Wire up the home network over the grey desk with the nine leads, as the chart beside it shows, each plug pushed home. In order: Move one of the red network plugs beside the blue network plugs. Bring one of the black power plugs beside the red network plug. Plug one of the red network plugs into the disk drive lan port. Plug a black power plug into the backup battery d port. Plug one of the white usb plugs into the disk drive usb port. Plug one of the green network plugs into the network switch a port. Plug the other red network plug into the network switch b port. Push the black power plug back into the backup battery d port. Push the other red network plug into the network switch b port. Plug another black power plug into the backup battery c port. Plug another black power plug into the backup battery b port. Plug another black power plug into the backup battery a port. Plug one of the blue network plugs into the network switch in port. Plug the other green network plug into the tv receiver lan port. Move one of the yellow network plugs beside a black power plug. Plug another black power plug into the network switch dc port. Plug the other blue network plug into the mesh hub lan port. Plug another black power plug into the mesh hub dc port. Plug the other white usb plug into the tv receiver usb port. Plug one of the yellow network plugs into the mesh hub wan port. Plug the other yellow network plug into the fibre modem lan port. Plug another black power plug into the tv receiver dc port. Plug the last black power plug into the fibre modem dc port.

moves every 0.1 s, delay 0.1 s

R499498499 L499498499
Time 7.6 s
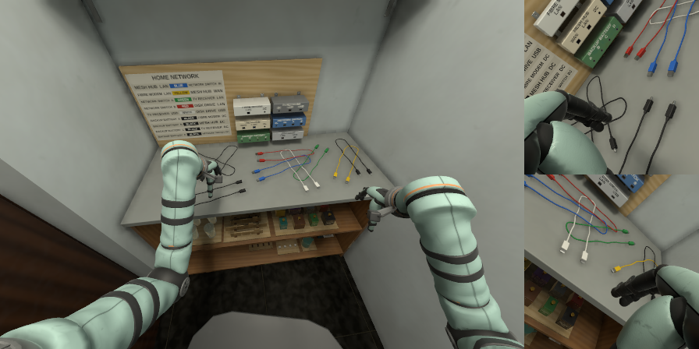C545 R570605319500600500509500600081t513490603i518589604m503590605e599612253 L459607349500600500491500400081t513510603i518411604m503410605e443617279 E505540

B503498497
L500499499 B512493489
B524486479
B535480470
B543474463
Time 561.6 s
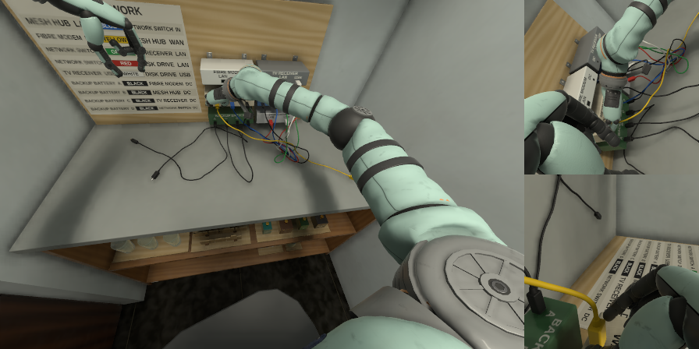C551 R467586398486570570401497483017t512519604i513560606m505537559e553553328 L439539343500600500431500428016t513481604i513441605m505464562e406533267 E475540

R505477474
R505480476m500500502
R503486483
R501492490
hold
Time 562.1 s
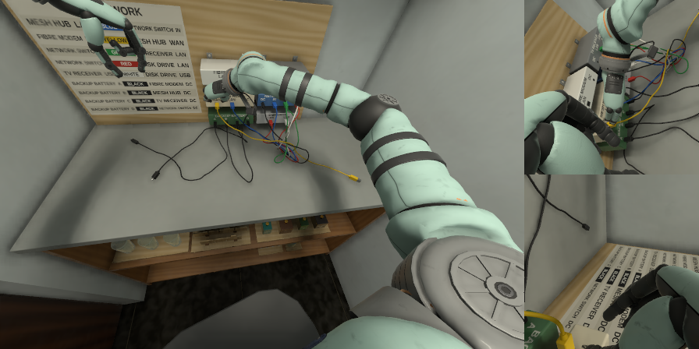C551 R468577388486570570401497483016t512519604i513559606m505537562e561547328 L439539343499600500431500428016t513481604i513441605m505464562e406533268 E475540

hold
hold
R504488497500503500500
R508477496500508500500
R515467494500513500500
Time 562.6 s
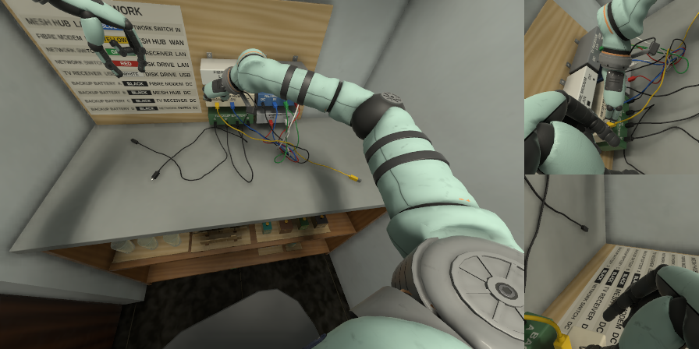C551 R469574387488570570401497485016t512519604i513559606m505537562e562545327 L439540343500600500431500428016t513481604i513441605m505464562e406533267 E475540

R522460492500518500500
R533466488500520500500
R544476486500521499500
R551487486500521499500
R553495485500520499500
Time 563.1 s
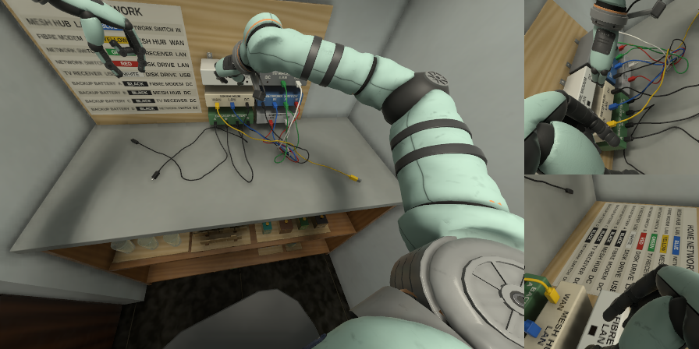C551 R485558382511570570402497518017t512519604i513559606m505537562e573534325 L439540343500600500431500428016t513481604i513441605m505464562e406533267 E475540

R553499485500520499500
R553500485500520499500e529490484 Le502499502
R554500484499520499500
R554499484499520499500
R554498485499520499500
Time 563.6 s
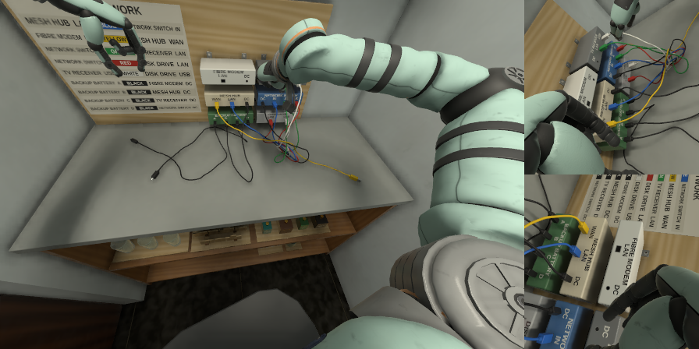C551 R516557374536570562415497553017t512519604i513559606m505537562e591528315 L439539343500600500431500428016t513481604i513441605m505464562e406532267 E475540

R554499485499520499500
R553499485499519499500
R554499485499519498500
R554499486499520498500
R554499486499520499500
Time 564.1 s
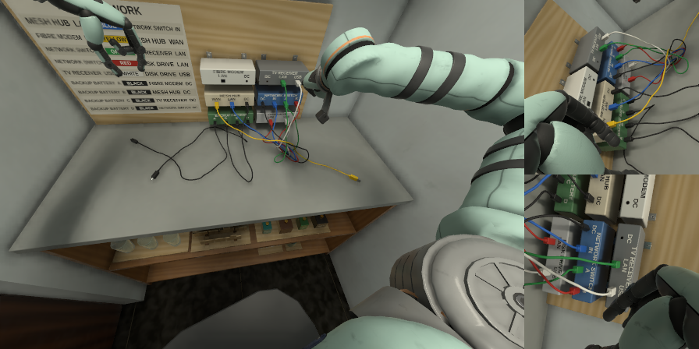C551 R547557366556569545440497580017t512519604i513559606m505537562e606525302 L439539343500600500431500428016t513481604i513441605m505464562e406532267 E475540

R555500485499520499500
R554501485499520499500
R552507486499522499500
R548518487499524499500
R537533491499523499500
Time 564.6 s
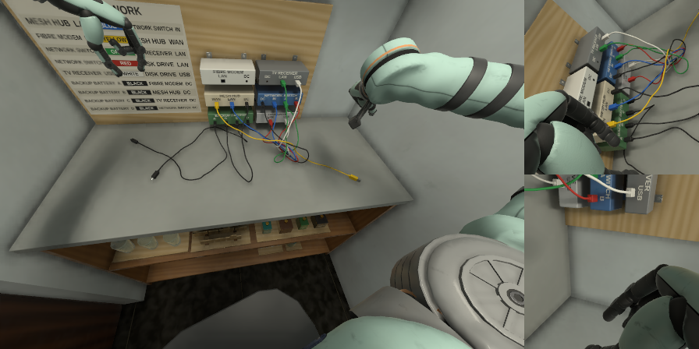C551 R577559358569569520474498597017t512519604i513559606m505537562e616524287 L439539344499600500431500428016t513481604i513441605m505464562e406532268 E475540

R525545495499523499500
R516552497499522499500
R510555498499520500500
R509555498499520500500e483517531
R508554497499519500500
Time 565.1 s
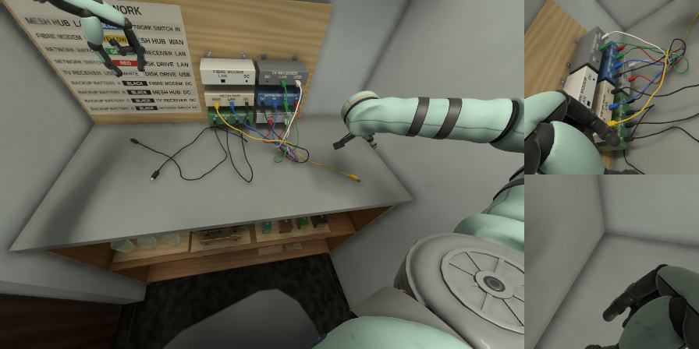C551 R591584355571569488517499599016t512519604i513559606m505537562e613529294 L439539344499600500431500428016t513481604i513441605m505464562e406532267 E475540

R507550497500516500500
R506545497500512500500
R502533498500506500500
R500520499
R500508498
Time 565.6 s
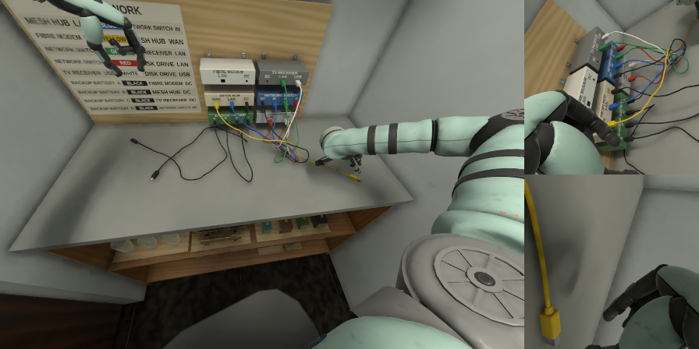C551 R594611353566568469542500591017t512519604i513559606m505537562e605539306 L439539343499600500431500428016t513481604i513441605m505464562e406532267 E475540

R499501498
hold
hold
hold
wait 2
R499497499
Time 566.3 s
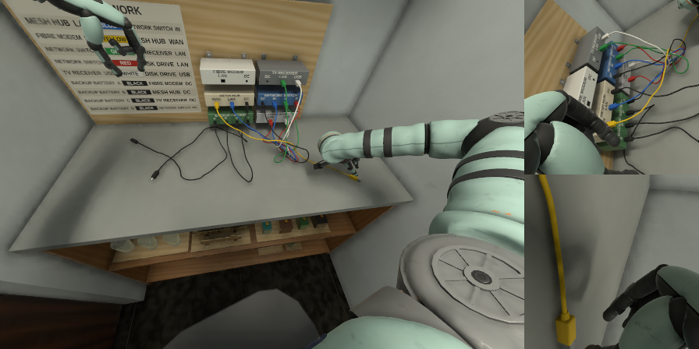C551 R594614353566569469542500591017t512519604i513559606m505537562e605540307 L439539343499600500431500428016t513481604i513441605m505464562e406532267 E475540

hold
hold
hold
R501507498500505499500
R502515498500509499500
R503516501500508500500
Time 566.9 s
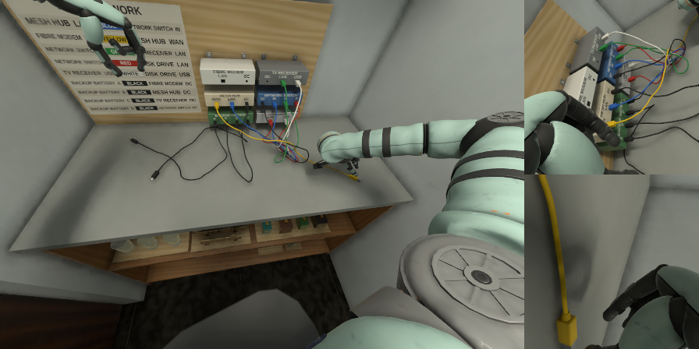C551 R594615353565568467545500589017t512519604i513559606m505537562e604541308 L439539343499600500431500428016t513481604i513441605m505464562e406532267 E475540

R504512503501506500500
R504504503
R503496504
R503493505
R503493505
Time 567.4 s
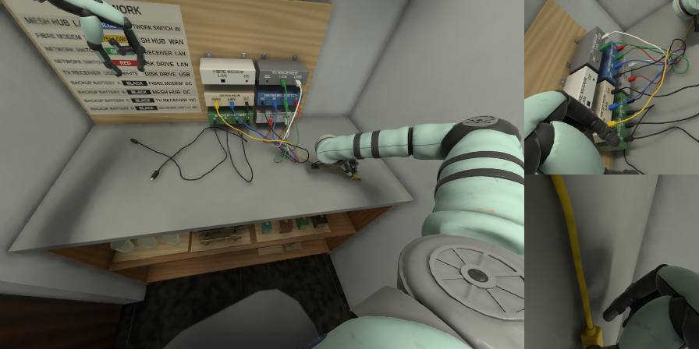C551 R596620355562568461553500585017t512519604i513559606m505537562e601545311 L439539343499600500431500428016t513481604i513441605m505464562e406532267 E475540

R502491503
R501487500
R498484495
R496484492
R496489494
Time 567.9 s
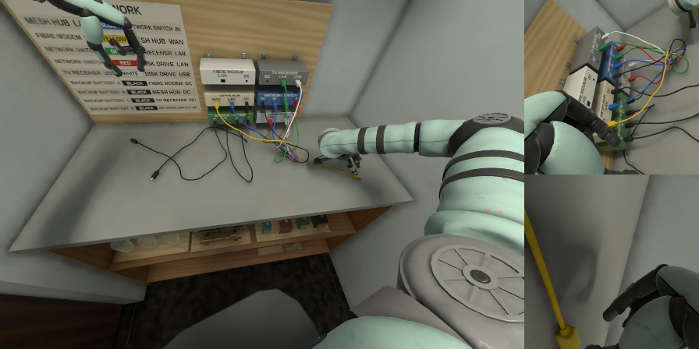C551 R597615356562568462553500585017t512519604i513559606m505537562e603542309 L439539343499600500431500428016t513481604i513441605m505464562e406532267 E475540

hold
hold
hold
R500506497499496500500
R499514496499491500500
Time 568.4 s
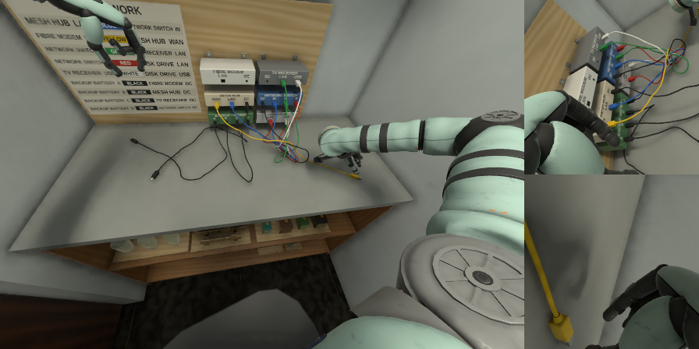C551 R596613355562568462553500585017t512519604i513559606m505537562e603541309 L439539343499600500431500428016t513481604i513441605m505464562e406532267 E475540

R499516496500490500500
R499515496501492500500
R500509498500495500500
R501502501
R501499501
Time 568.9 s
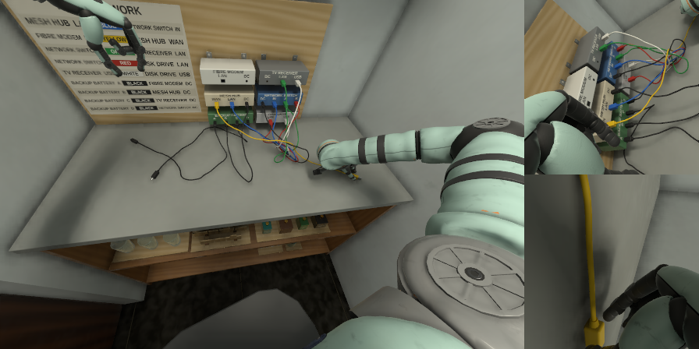C551 R596621355567568470540500592017t512519604i513559606m505537562e604544309 L439539343499600500431500428016t513481604i513441605m505464562e406532267 E475540

R500497501
R501496502
R501495503
R501495503
R502495503
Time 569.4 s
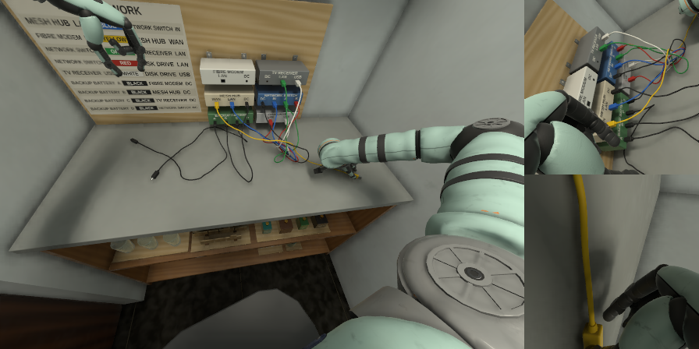C551 R597621356567568470540501592017t512519604i513559606m505537562e604544309 L439539343499600500431500428016t513481604i513441605m505464562e406532267 E475540

R502495504
R501496504
R501497503
R502498503
R501498502
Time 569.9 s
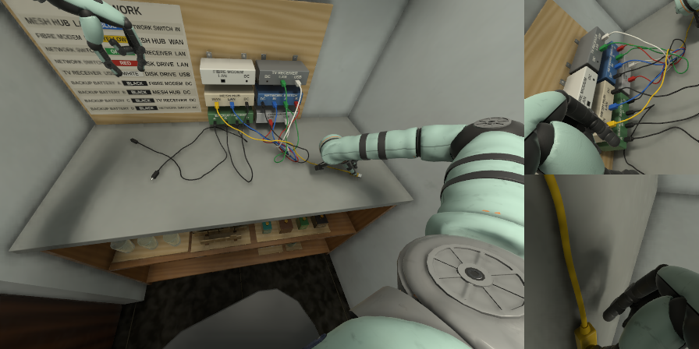C551 R598620359567568470540501592017t512519604i513559606m505537562e604544309 L439539343499600500431500428016t513481604i513441605m505464562e406532267 E475540

R501498501
hold
hold
hold
R497497496501499500500
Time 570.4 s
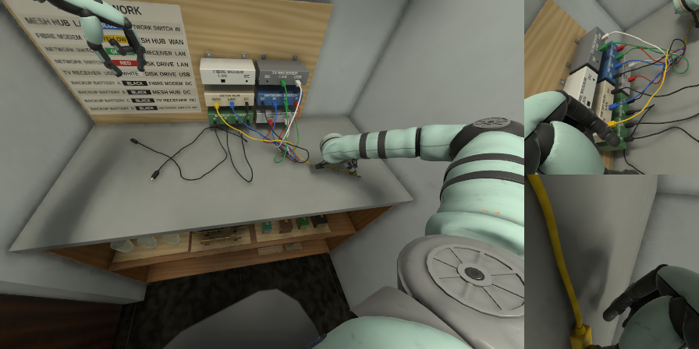C551 R599620360567568470540501592017t512519604i513559606m505537562e604544309 L439539343499600500431500428016t513481604i513441605m505464562e406532267 E475540

R494497493501498500500
R494499492501497500500
R495501493
R497504495500499500500
R499507498
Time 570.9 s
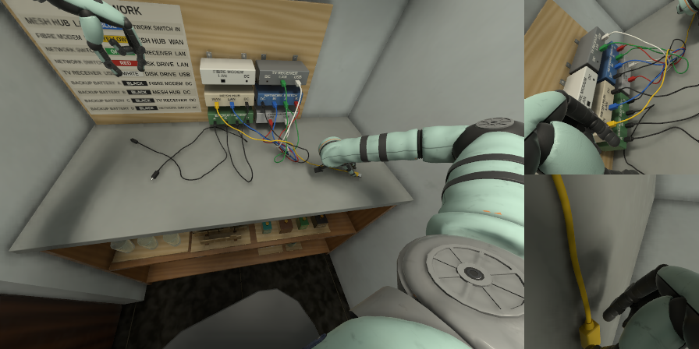C551 R597620358568568474537499593017t512519604i513559606m505537562e604544308 L439539343499600500431500428016t513481604i513441605m505464562e406532267 E475540

R499504499
hold
hold
hold
hold
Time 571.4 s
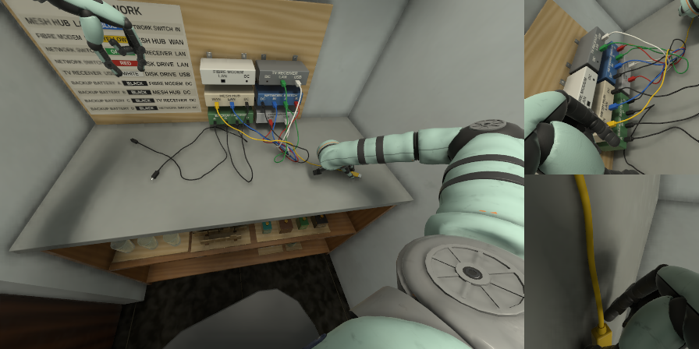C551 R596622357568568474536499593017t512519604i513560606m505537562e604545309 L439539343499600500431500428016t513481604i513441605m505464562e406532267 E475540

R499498497
R499496494
R498495492i500499499
R497495491
R497496492
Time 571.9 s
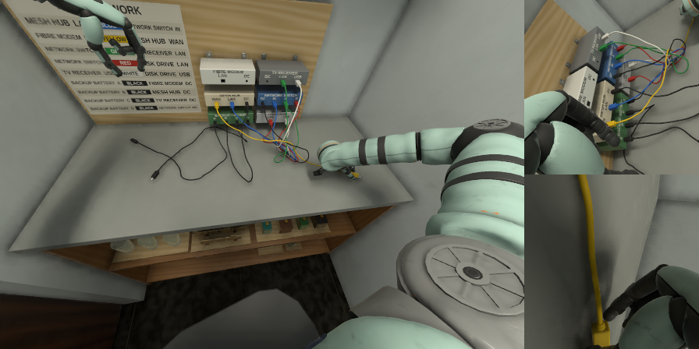C551 R596622355568568474536500593016t512519604i513559605m505537562e604545308 L439539343499600500431500428016t513481604i513441605m505464562e406532267 E475540

R497497493m500499501
R498498494i500500501
R498498495
R498496495
R498495495
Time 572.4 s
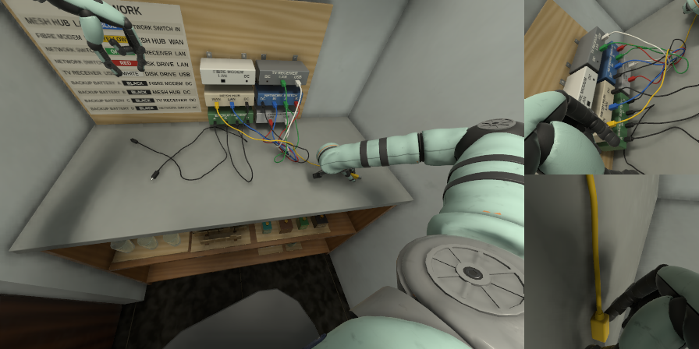C551 R595621352568568474536500593016t512519604i513559606m505536563e605544308 L439539343499600500431500428016t513481604i513441605m505464562e406532267 E475540

R498495495
R498495494
R498496494
R498496494
R498497494
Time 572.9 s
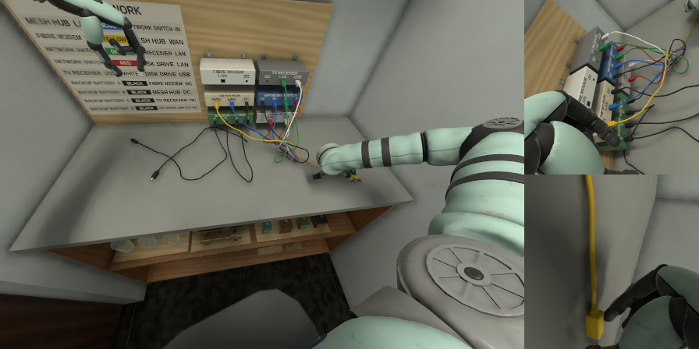C551 R594619350568568474536500593016t512519604i513559606m505536563e606543307 L439539343499600500431500428016t513481604i513441605m505464562e406532267 E475540

R498498494
R498498495
hold
R499498498
hold
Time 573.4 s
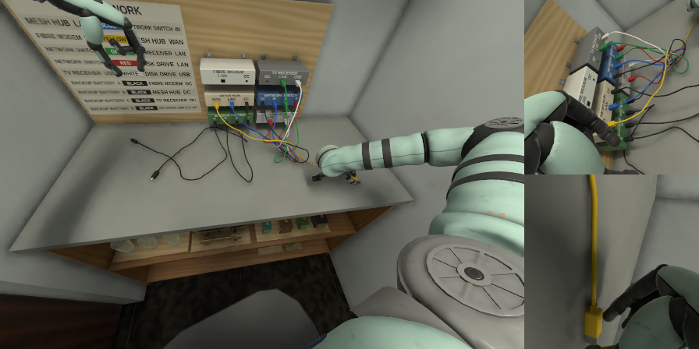C551 R593619348568568474536500593016t512519604i513559606m505536563e606543307 L439539343499600500431500428016t513481604i513441605m505464562e406532267 E475540

hold
R500498500500502500500
R501498501500505500500
R501498502500506500500
R501497503500505500500
R501497502500505500500
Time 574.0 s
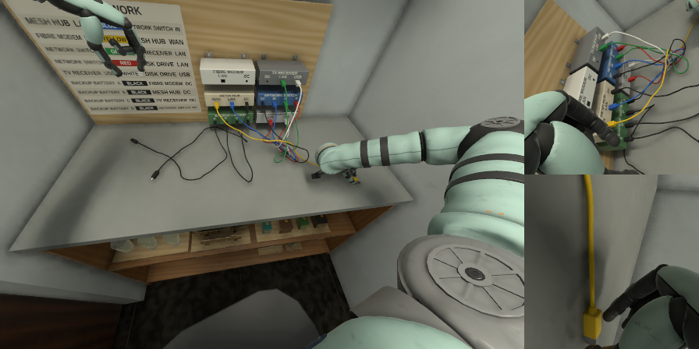C551 R593619349566568469542500591016t512519604i513559606m505536563e605543308 L439539343499600500431500428016t513481604i513441605m505464562e406532267 E475540

R501498502500506500500
R502499502500505500500e493500506
R501501502500504500500
R500505501
R500508499
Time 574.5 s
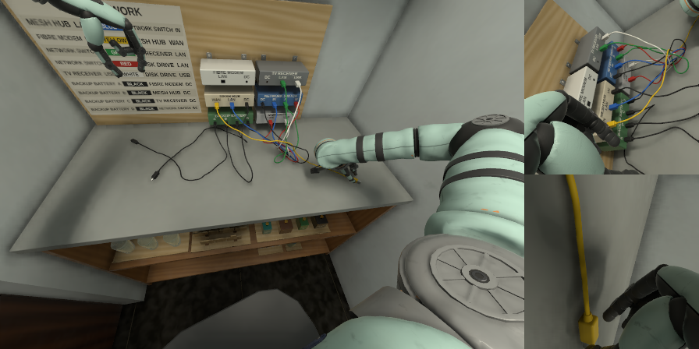C551 R594620350563568463550500586016t512519604i513559606m505536563e602544310 L438540344499600500431500428016t513481604i513441605m505464562e406532267 E475540

R500504499
R500500499
hold
hold
R500499499501501500500t501502501i500496500
Rt500504501i500493500
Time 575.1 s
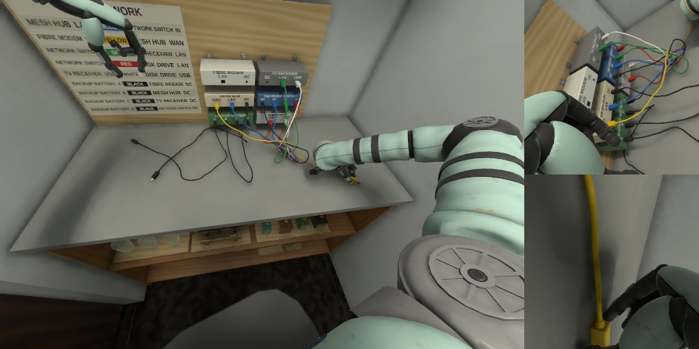C551 R594622351563568463551500586016t512519604i513559606m505536563e602545311 L439540344499600500431500428016t513481604i513441605m505464562e406532267 E475540

hold
Rt501506500i501492500
Rt501506499i501492499
Rt501506499i501491499
Rt500505500i501491499
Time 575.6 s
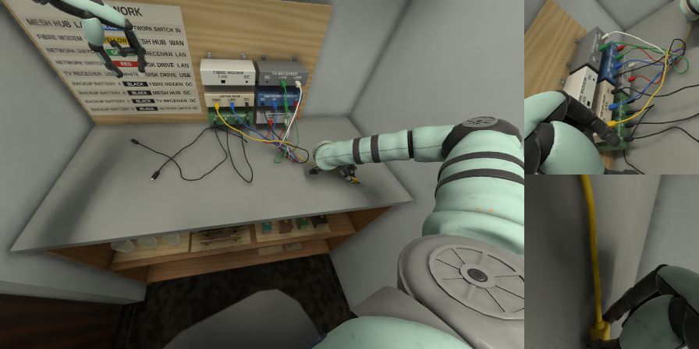C551 R594622351563568463551499586007t512525605i513552606m505536563e602545311 L439540344499600500431500428016t513481604i513441605m505464562e406532267 E475540

R500497498i501492499 L499497498
R499489497t500502499i501494498m500500499 L498490498503498503500
R498478496t501507497i501492496m500500498 L496481497506496506500
R495465491t501507497i501494497m500500497 L495472495508494508500
R490456486500499499500i501496498m500500497 L494467494509493510500
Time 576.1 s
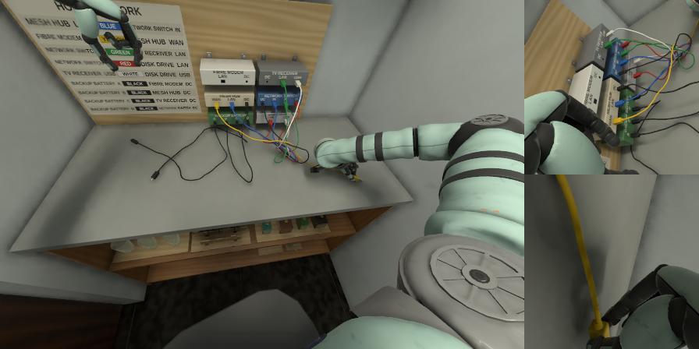C551 R594618350563569463551500586003t512526605i513547606m505536562e603543309 L438536343495600504433500426016t513481604i513441605m505464562e405530266 E475540

R483450486500495499500i501494498m500500497 L493466494509493511500
R477448489499490500500t501507498i501492497m500500497 L493466496509493512500
R472452498499482500500t501508498i501491497 L493466497509492513500
R470456507499476499500t501509498i502490497m500500497 L493466496509492513500
R470458511500473499500t501510497i502489496 L493466496508493512500
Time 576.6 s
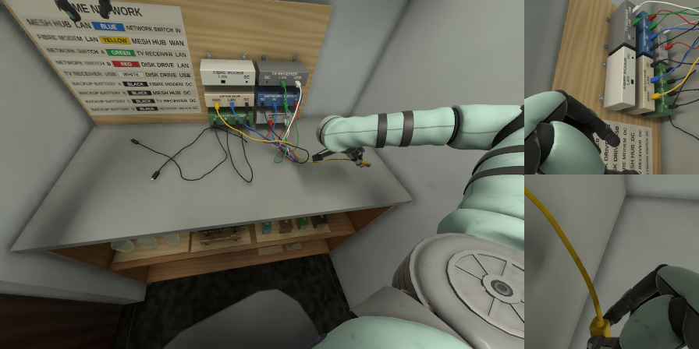C551 R584593346568569474536500593002t513527604i513547605m505536557e607532303 L433518343472594518444500417016t513481604i513441605m505464562e407519263 E475540

R470459512500473499500m500500497 L494466496508493512500
R470459511500473500500 L494466496508492513500
R470459511500472500500m500501498 L493467496507492514500
R473461511500474500500 L494467496506493514500
R475464509500476500500 L494469496506493513500
